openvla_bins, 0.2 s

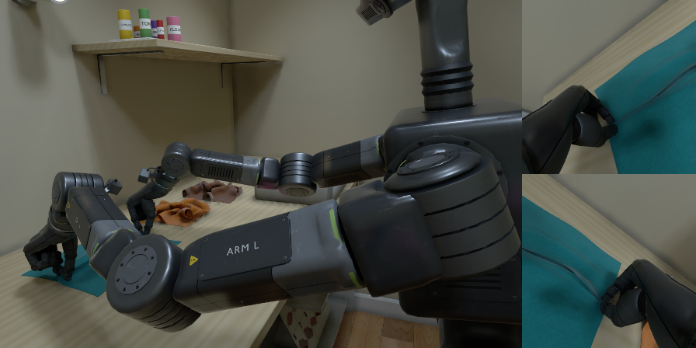R -310 150 998, -1 98 17, -92 -8 38, 0, tips 14 37 123, 17 51 125, 7 44 65, -9 40 58, -21 40 52. L -401 205 782, 5 95 30, 92 7 -38, 0, tips 16 -42 124, 16 -58 125, 7 -44 67, -9 -40 59, -21 -40 54. Base. Camera 1191, -2 -97 -24

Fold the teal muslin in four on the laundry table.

128 127 128 128 128 128 0 128 128 128 128 128 128 128 129 127 127 129 128 128 128 128 128 127 128 128 128 128 1 128 128 128 128 128 128 128 128 126 128 127 127 128 127 127 128 128 128
